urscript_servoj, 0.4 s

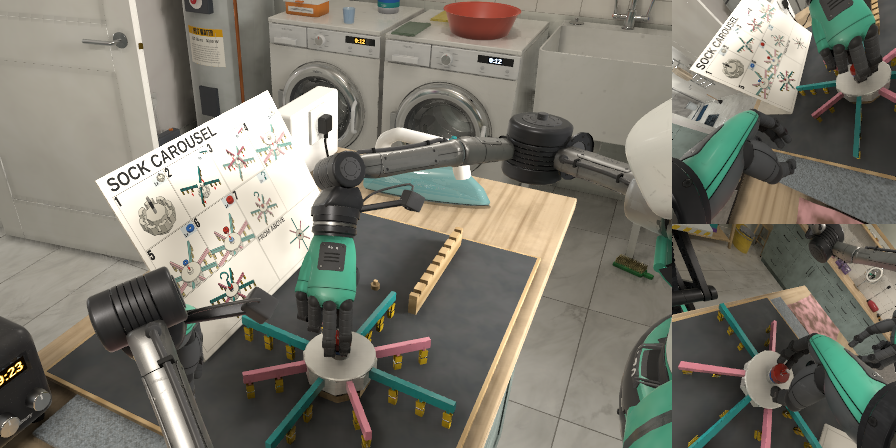R joints 97 31 -85 86 119 -73 -60, 483 -7 89, 2 0 -100, -36 93 0, 34, tips 15 22 124, 24 71 125, 6 71 125, -10 40 66, -21 39 60. L joints 72 46 -43 90 82 -81 -18, 579 188 133, 0 0 -100, -61 79 0, 24, tips 15 -27 124, 23 -67 125, 6 -66 126, -10 -40 66, -22 -39 60. Torso joints 224. Base. Camera 201 556 648, 39 -76 -52, -89 -46 0
servoj([1.6850, 0.5489, -1.4857, 1.5032, 2.0756, -1.2780, -1.0547]) # right
rq_move(164) # right
set_thumb([0.015, 0.022, 0.124]) # right
set_index([0.024, 0.071, 0.125]) # right
set_middle([0.006, 0.071, 0.125]) # right
set_ring([-0.010, 0.040, 0.066]) # right
set_little([-0.021, 0.039, 0.060]) # right
servoj([1.2545, 0.7992, -0.7500, 1.5769, 1.4298, -1.4057, -0.3219]) # left
rq_move(190) # left
set_thumb([0.015, -0.027, 0.124]) # left
set_index([0.023, -0.067, 0.125]) # left
set_middle([0.006, -0.066, 0.126]) # left
set_ring([-0.010, -0.040, 0.066]) # left
set_little([-0.022, -0.039, 0.060]) # left
set_torso([0.224])
set_base([0.000, 0.000, 0.0000])

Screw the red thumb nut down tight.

servoj([1.6768, 0.3339, -1.4647, 1.2048, 2.1473, -1.6495, -1.5694]) # right
rq_move(183) # right
set_thumb([0.015, 0.026, 0.124]) # right
set_index([0.023, 0.070, 0.125]) # right
set_middle([0.006, 0.068, 0.125]) # right
set_ring([-0.010, 0.040, 0.065]) # right
servoj([1.2543, 0.7978, -0.7512, 1.5777, 1.4285, -1.4054, -0.3200]) # left
rq_move(191) # left
set_thumb([0.015, -0.028, 0.124]) # left
set_middle([0.006, -0.067, 0.126]) # left
set_little([-0.022, -0.039, 0.059]) # left
